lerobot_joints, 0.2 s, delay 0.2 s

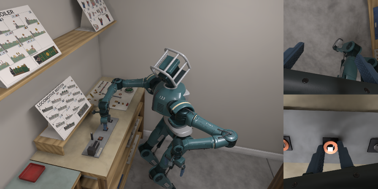R joints 86 26 -91 84 -93 87 -103, 510 -105 33, 0 0 -100, -33 -94 0, 28. L joints 90 122 -101 141 -98 83 -135, 189 420 33, 0 0 -100, 42 -91 0, 110. Torso joints 357. Base. Camera 695 1104 1107, -31 -78 -54, -93 36 2
{"right_j1.pos": 85.8, "right_j2.pos": 26.3, "right_j3.pos": -91.3, "right_j4.pos": 84.3, "right_j5.pos": -93.3, "right_j6.pos": 86.7, "right_j7.pos": -102.6, "right_grip.pos": 26, "left_j1.pos": 90.1, "left_j2.pos": 122.0, "left_j3.pos": -100.7, "left_j4.pos": 141.3, "left_j5.pos": -98.3, "left_j6.pos": 83.4, "left_j7.pos": -135.3, "left_grip.pos": 100, "t1.pos": 357.2, "forward.pos": 0.0, "left.pos": 0.0, "turn_left.pos": 0.0}

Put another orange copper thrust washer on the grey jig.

{"right_j1.pos": 84.9, "right_j2.pos": 26.2, "right_j3.pos": -91.8, "right_j4.pos": 84.0, "right_j5.pos": -94.0, "right_j6.pos": 85.7, "right_j7.pos": -102.7, "right_grip.pos": 14, "left_j1.pos": 90.1, "left_j2.pos": 122.0, "left_j3.pos": -100.7, "left_j4.pos": 141.3, "left_j5.pos": -98.3, "left_j6.pos": 83.4, "left_j7.pos": -135.2, "left_grip.pos": 100, "t1.pos": 357.2, "forward.pos": 0.1, "left.pos": 0.0, "turn_left.pos": 0.0}
